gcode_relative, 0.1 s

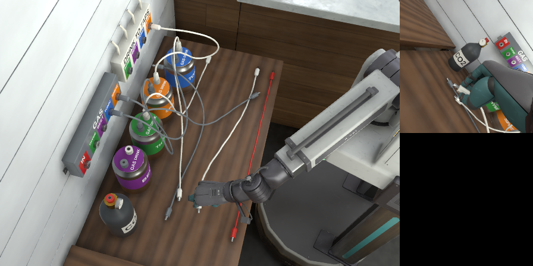R 389 517 885, 34 1 -94, 78 56 29, 11, tips 15 33 122, 23 59 122, 5 59 123, -8 29 66, -17 31 57. Base. Camera 150 905 2155, 26 -42 -87, -85 -53 0

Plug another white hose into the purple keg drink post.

G91 G1 X22.2 Y1.5 Z16.9 A-3.7 B-4.7 C1.5 S0.0
